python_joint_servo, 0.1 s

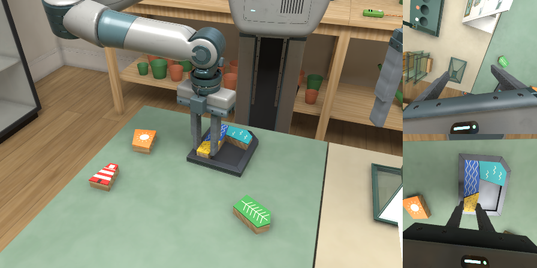R joints 80 36 -95 120 -102 85 -77, 496 -136 34, 0 0 -100, 32 95 0, 37. L joints 102 35 -86 85 -81 102 -113, 669 227 285, 0 0 -100, 29 -96 0, 128. Torso joints 680. Camera 1161 -12 564, -79 -16 -59, -20 98 0
right.servo_j([1.404, 0.634, -1.656, 2.099, -1.786, 1.479, -1.339])
right.gripper.move(0.037)
left.servo_j([1.781, 0.614, -1.504, 1.475, -1.418, 1.775, -1.964])
left.gripper.move(0.128)
torso.move(0.680)

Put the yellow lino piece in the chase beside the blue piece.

right.servo_j([1.398, 0.642, -1.660, 2.098, -1.795, 1.474, -1.346])
right.gripper.move(0.034)
